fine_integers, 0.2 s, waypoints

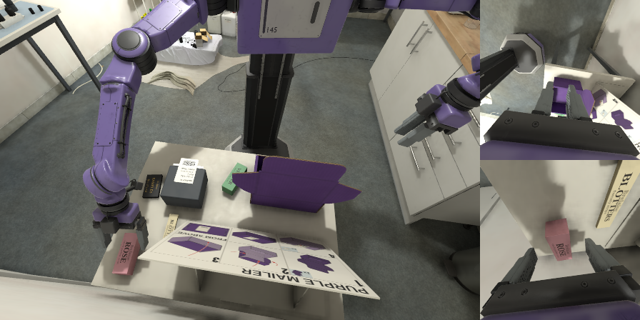R 689 -496 55, 50 -5 -87, 9 100 0, 94. L 506 240 266, -3 -21 -98, 98 -19 1, 28. Base. Camera 840 -196 693, -54 4 -84, 4 100 2
68873,-49573,5458,1193,26171,-327,9400,50634,24022,26612,23121,19027,-2389,2764,0,0,0

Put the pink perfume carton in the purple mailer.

69667,-49621,4074,1199,26151,-356,9400,50660,24025,26593,23117,19035,-2409,2764,-5,0,2
